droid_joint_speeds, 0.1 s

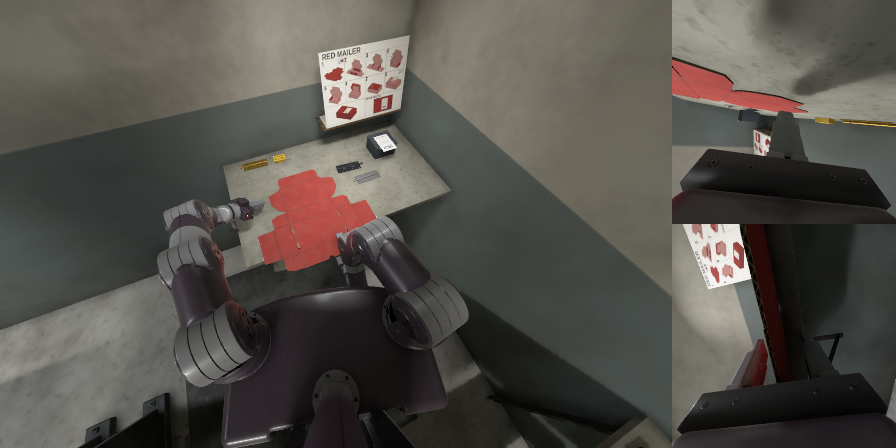R joints -22 92 50 58 12 -111 -86, 433 -86 1, 98 19 1, 1 -1 -100, 50. L joints 23 87 10 52 -92 -54 37, 632 237 45, 57 -64 -52, 74 67 0, 0. Torso joints 791. Base. Camera 10 -8 855, 50 -7 -86, -14 -99 0

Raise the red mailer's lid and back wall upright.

[0.03, -0.02, -0.01, 0.01, -0.16, 0.02, -0.06, 0.47, -0.01, -0.01, 0.00, 0.01, 0.01, 0.01, -0.01, 1.00, 0.000, 0.000, 0.000, 0.00]
